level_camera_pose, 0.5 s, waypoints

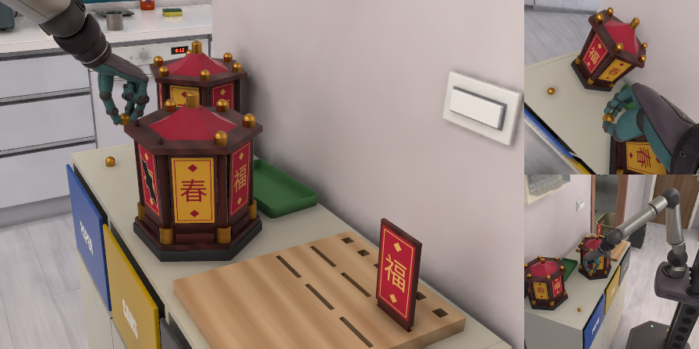R -259 386 1094, -1 100 -1, 71 1 70, 12, tips 15 32 124, 24 58 125, 6 60 125, -10 43 56, -22 42 51. Base. Camera 1450, 1 42 91, 100 -2 0
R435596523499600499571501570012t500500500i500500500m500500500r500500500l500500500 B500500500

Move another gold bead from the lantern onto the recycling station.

R425624546500600500573501569001t501515496i499492497m500492496r500499500l501498502
